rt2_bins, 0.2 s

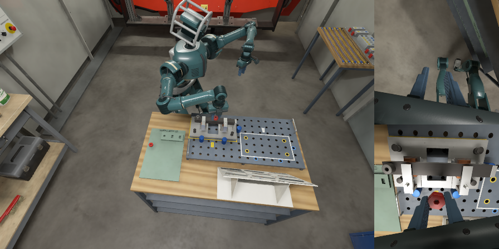R 465 -263 1049, -1 0 -100, 63 77 -1, 29. L 349 214 1028, 0 0 -100, -14 -99 0, 30. Base. Camera 792 -849 1915, -40 41 -82, 74 67 -3

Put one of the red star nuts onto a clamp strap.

0 153 151 127 127 128 160 255 128 128 128 128 128 128 186 128 128 128
